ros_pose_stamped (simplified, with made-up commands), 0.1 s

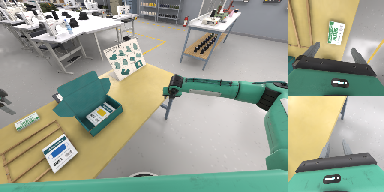R 638 -203 96, 38 -5 -92, -14 -99 0, 42. L 546 778 149, 0 -1 -100, 67 74 -1, 108. Base. Camera 136 -1 646, 69 -3 -72, -4 -100 0
right_pose: {position: {x: 0.6384, y: -0.2033, z: 0.0960}, orientation: {x: 0.978, y: -0.069, z: 0.196, w: 0.013}}
right_gripper: {position: 0.0417}
left_pose: {position: {x: 0.5462, y: 0.7782, z: 0.1491}, orientation: {x: -0.360, y: -0.933, z: 0.004, w: 0.000}}
left_gripper: {position: 0.1082}
base: {forward: 0.0000, left: 0.0000, turn_left: 0.000}

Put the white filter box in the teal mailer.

right_pose: {position: {x: 0.6383, y: -0.2038, z: 0.0959}, orientation: {x: 0.978, y: -0.069, z: 0.196, w: 0.013}}
left_pose: {position: {x: 0.5444, y: 0.7804, z: 0.1366}, orientation: {x: -0.361, y: -0.932, z: 0.005, w: 0.000}}
base: {forward: 0.0000, left: 0.0001, turn_left: 0.000}
